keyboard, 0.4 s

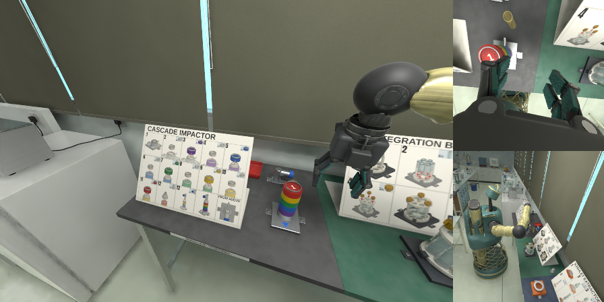R 284 272 301, 5 99 11, 89 1 -45, 74. Base. Camera 471, 0 51 86, 100 0 0

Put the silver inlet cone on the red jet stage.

B 0 0 -12.3
